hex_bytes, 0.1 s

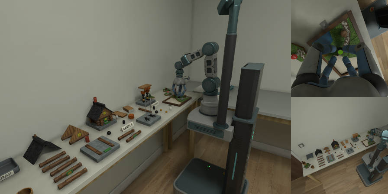R 283 507 1463, -1 100 0, -43 0 -91, 34, tips 0 -26 157, 27 0 158, 0 27 158, -26 0 157. Base. Camera 562, -1 34 94, 100 4 0

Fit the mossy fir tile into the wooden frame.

72A7A37598437A584FC8D800800800800800800800800800800800800800800800
